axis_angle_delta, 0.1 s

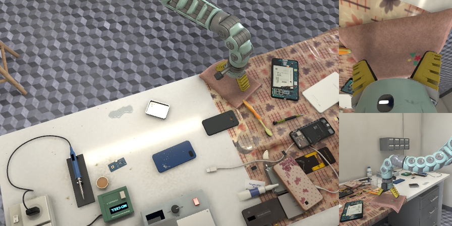R 372 395 26, -1 -1 -100, -34 -94 1, 87. Camera 1085 454 1140, -39 -18 -91, -42 91 1

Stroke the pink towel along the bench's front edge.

position: 0.0 0.0 -0.6; rotation: 0.84 -0.42 -0.34 0.2
